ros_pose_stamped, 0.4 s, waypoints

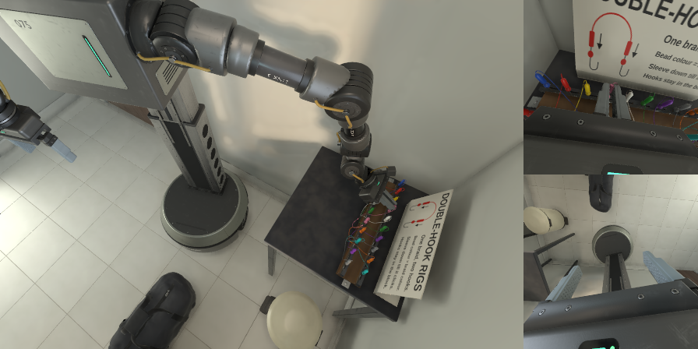R 313 -47 1188, 0 0 -100, 0 -100 0, 110. L 87 880 867, 25 80 -55, 95 -30 0, 7. Base. Camera 524 557 1689, -47 -15 -87, -25 97 -3
right_pose: {position: {x: 0.3131, y: -0.0471, z: 1.1883}, orientation: {x: 1.000, y: 0.000, z: 0.000, w: 0.000}}
right_gripper: {position: 0.1100}
left_pose: {position: {x: 0.0871, y: 0.8801, z: 0.8666}, orientation: {x: -0.710, y: -0.520, z: -0.382, w: 0.281}}
left_gripper: {position: 0.0072}
base: {forward: 0.0000, left: 0.0000, turn_left: 0.000}

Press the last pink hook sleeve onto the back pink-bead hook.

right_pose: {position: {x: 0.3132, y: -0.0472, z: 1.1880}, orientation: {x: 1.000, y: 0.000, z: 0.000, w: 0.000}}
left_pose: {position: {x: 0.0870, y: 0.8806, z: 0.8554}, orientation: {x: -0.710, y: -0.520, z: -0.382, w: 0.281}}
left_gripper: {position: 0.0046}
base: {forward: 0.0000, left: 0.0001, turn_left: 0.000}
